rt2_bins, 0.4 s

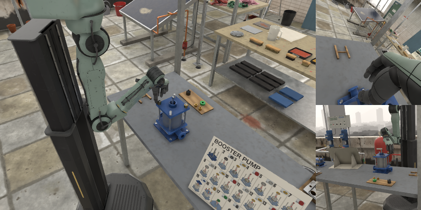R 311 256 215, 0 0 -100, 21 98 0, 38, tips 23 24 150, 31 81 150, 8 81 150, -13 48 80. Base. Camera 381 -787 1049, -5 76 -65, 100 7 0

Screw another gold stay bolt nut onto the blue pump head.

0 151 117 128 128 128 128 191 126 128 128 128 128 128 128 128 128 128 128 128 128 128 128
